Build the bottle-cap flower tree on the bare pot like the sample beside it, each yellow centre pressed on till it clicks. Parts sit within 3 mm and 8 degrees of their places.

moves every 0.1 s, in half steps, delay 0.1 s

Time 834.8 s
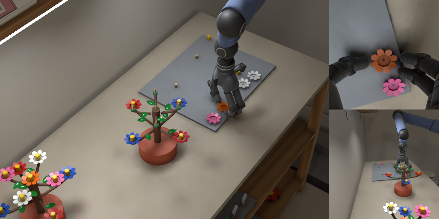C545 R542843594501600498550497413052t500462663i515537664m485537664e607704664

hold
Rt500504496i500495496m500495496
Rt500511496i500488496m500488496
Ri500488497
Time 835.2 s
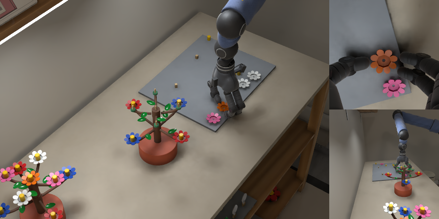C545 R542843594501600498550497413048t500464661i515535662m485535662e607704664

Rt500508499i500490499m500490499
Rt500493503i500499500m500501500
R502500499t500494502i500499499m500500499
R502498499
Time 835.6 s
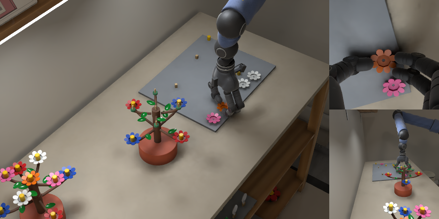C545 R542843594501600498550497413036t500468661i515527661m485526660e607704664

R501492497t500504497i500494499m500494499
R501484497
R501478497t500502498i500497500m500497500
R502474499t500508499i500501500m500501500
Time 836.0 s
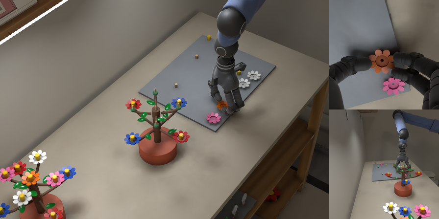C545 R542841594501600498550497413034t500467660i515524660m485524660e608704664

R502474499
R501474497
Rt500507499
R501494497i500499500m500499500
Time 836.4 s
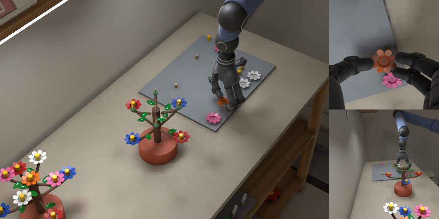C545 R542836594501600498550497413033t500471660i515528661m485527660e610701664

Rt500506498i500499499
Rt500506498m500499499
R501494497t500502498i500497499m500498499
R500482496t500503497i500495498m500496498
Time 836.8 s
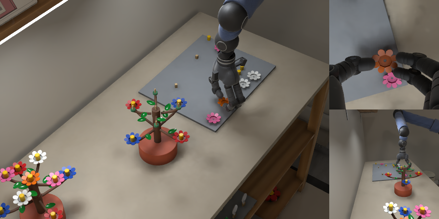C545 R542836594501600498550497413033t500473660i515529661m485528661e610701664

R497466495e508482498
R490448489500498500500e507470490
R481432483500494500500e501462484
R469422472500486500500e492458473
